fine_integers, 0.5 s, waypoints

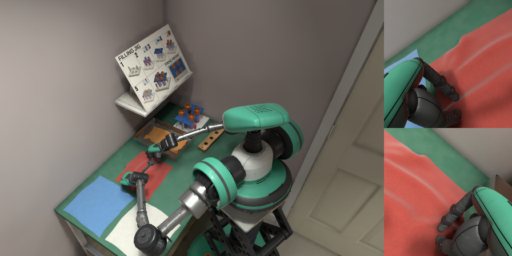R 529 197 14, -2 6 -100, 90 43 1, 17, tips 16 26 123, 22 43 123, 6 74 124, -10 40 64, -21 39 58. L 458 369 16, 5 -12 -99, -95 -32 -1, 23, tips 15 -24 125, 23 -48 125, 6 -76 125, -10 -40 66, -22 -39 60. Base. Camera -395 659 1273, 56 -44 -70, -61 -79 1
52914,19678,1421,-16522,-26122,-662,1749,1568,2630,12281,2162,4347,12281,625,7410,12385,-966,4036,6446,-2148,3908,5805,45800,36853,1593,24897,-17929,1798,2305,1522,-2380,12495,2346,-4764,12465,633,-7605,12519,-1025,-4008,6625,-2156,-3881,5999,0,0,0

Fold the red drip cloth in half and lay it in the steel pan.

52991,19706,1234,-16539,-26107,-637,0,1750,5330,11468,1819,3307,11779,577,5700,12041,-958,4030,5892,-2033,4008,5451,45783,36913,1162,24884,-17900,1765,0,1806,-5933,11294,1908,-3420,11877,595,-5841,12082,-1018,-4002,6122,-2050,-3926,5499,7,12,-4
